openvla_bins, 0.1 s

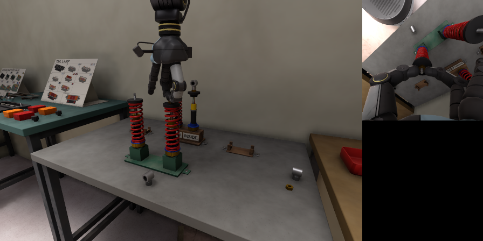R -30 -61 559, 1 95 30, -39 -27 88, 10, tips 0 -19 158, 30 124 157, 0 14 160, -30 124 157. Camera 343, 0 -95 -30

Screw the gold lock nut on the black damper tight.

128 128 128 128 159 138 0 128 129 128 128 127 129 128 128 128 128 127 129
